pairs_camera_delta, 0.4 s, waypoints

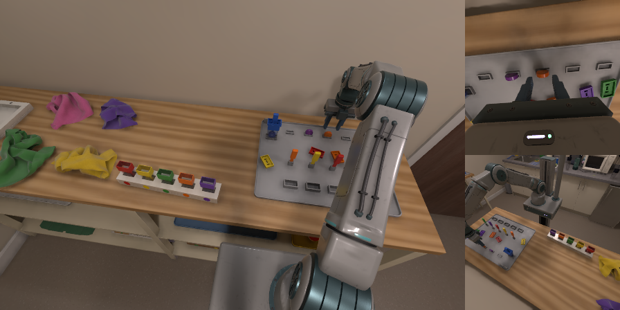R 414 -119 907, 0 61 79, 99 13 -10, 40. Base. Camera 1573, 0 -61 -79

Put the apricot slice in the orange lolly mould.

position x=+0 y=+26 z=+32 rotation rx=+0.0 ry=-0.3 rz=-0.4 | base forward=+0 left=+0 turn_left=+0.0
